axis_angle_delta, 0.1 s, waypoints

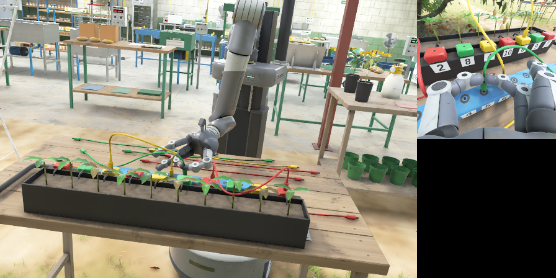R 688 58 83, 94 -8 -34, -9 -100 0, 0, tips 0 -18 159, 30 94 177, 0 6 161, -30 93 177. Base. Camera 1640 534 572, -87 -36 -34, -41 91 9

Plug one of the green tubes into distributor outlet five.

position: 0.3 0.0 -0.7; rotation: -0.15 0.99 -0.03 0.4; gripper: 0.0; thumb: 0.0 0.5 -0.3; index: 0.0 0.0 0.0; middle: 0.0 -0.8 -0.5; ring: 0.0 0.0 0.0
base: 0.0 0.0 0.0
